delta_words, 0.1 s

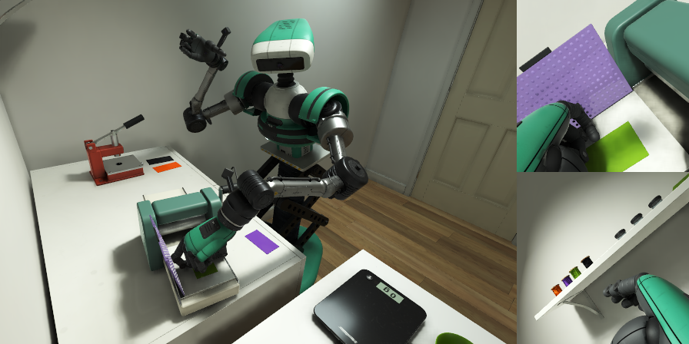R -156 45 916, 38 -3 -92, -84 -42 -34, 96, tips 15 -12 123, 21 106 124, 4 106 125, -13 107 122, -28 104 102. L -96 468 453, -4 99 12, 90 -2 44, 26, tips 16 -19 107, 16 -75 108, 6 -45 65, -10 -42 58, -22 -41 53. Camera 1325, 3 45 89, 100 -7 0

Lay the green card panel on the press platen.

L right 0 tipaway 0 close 15t500495499i500504499m500500500r500500500l501501501
